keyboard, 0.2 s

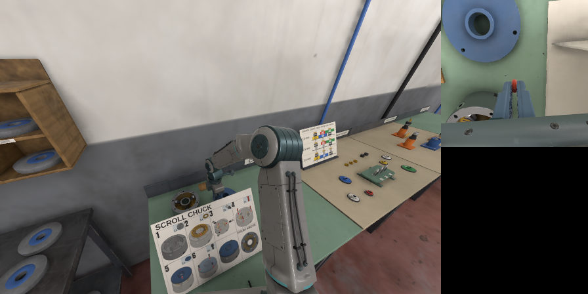R -26 638 522, 0 100 0, 42 0 -91, 7. Base. Camera 772, 0 53 85, 100 0 0

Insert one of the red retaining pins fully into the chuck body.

> a52 r3 s13 x7
